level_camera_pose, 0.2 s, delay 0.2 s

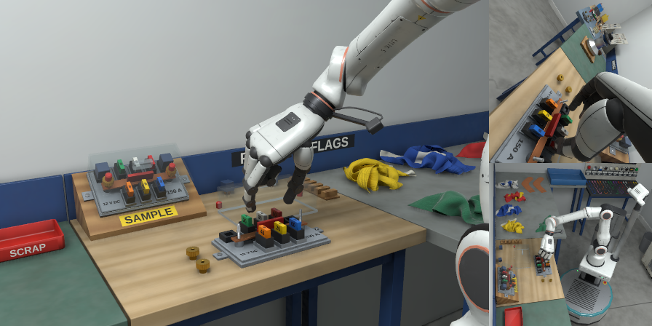R 46 319 909, -17 94 30, -87 0 -49, 42, tips 21 22 177, 21 110 178, 9 62 105, -14 57 94, -30 55 85. Base. Camera 415, 0 26 97, 100 2 0
R512580477483594530413500451042t500500500i500500500m500500500r500500500l500500500 B500500500

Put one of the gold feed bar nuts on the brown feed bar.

R511578477484594530413500451043t500499500r500500501
